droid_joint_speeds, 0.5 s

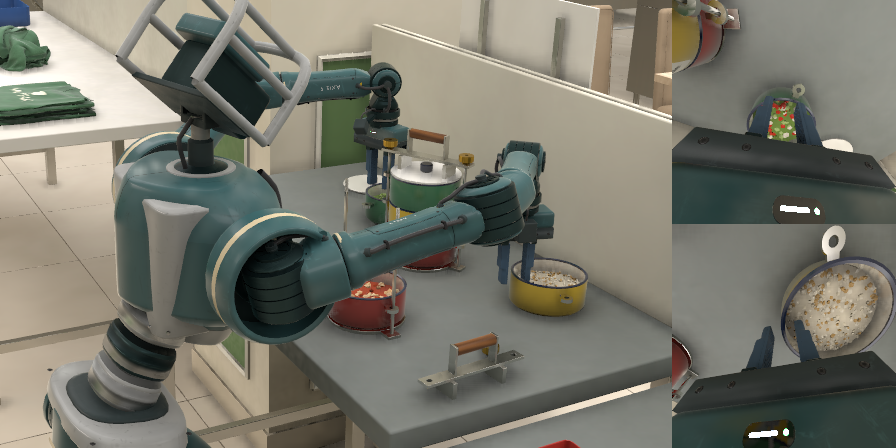R joints 105 13 -105 62 -73 87 -27, 571 -78 876, 1 -1 -100, 96 -29 1, 30. L joints 112 46 -107 69 -76 95 -143, 552 349 922, 0 1 -100, -28 96 1, 30. Torso joints 246. Base. Camera -504 -1372 1584, 45 82 -35, 88 -48 3

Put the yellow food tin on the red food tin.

[0.00, 0.00, 0.00, 0.00, 0.00, 0.00, 0.00, 1.00, 0.00, 0.00, 0.00, 0.00, 0.00, 0.00, 0.00, 0.72, 0.000, 0.000, 0.000, 0.000]
